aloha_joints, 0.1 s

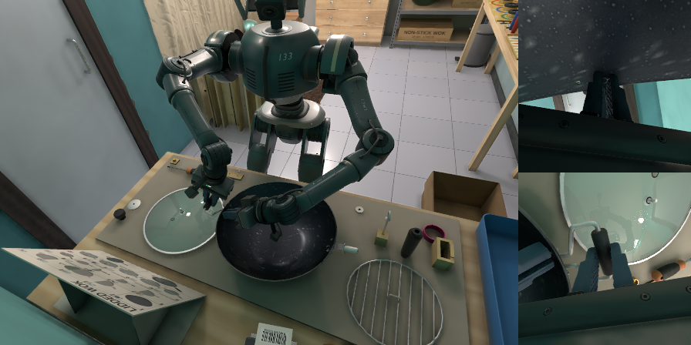R joints 105 -3 -125 63 -69 82 -123, 529 -48 111, 1 -32 -95, 0 -95 32, 17. L joints 66 32 -79 70 -46 52 76, 547 22 95, 0 -89 -46, 90 -19 38, 7. Torso joints 350. Base. Camera 951 367 748, -63 -35 -69, -39 91 -10
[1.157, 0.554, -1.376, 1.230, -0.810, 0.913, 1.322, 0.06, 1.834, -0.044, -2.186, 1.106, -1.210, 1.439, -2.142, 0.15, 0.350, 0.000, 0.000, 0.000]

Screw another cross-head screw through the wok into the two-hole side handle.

[1.116, 0.530, -1.293, 1.206, -0.889, 0.964, 0.859, 0.05, 1.833, -0.045, -2.182, 1.104, -1.206, 1.439, -2.150, 0.00, 0.350, 0.000, 0.000, 0.000]
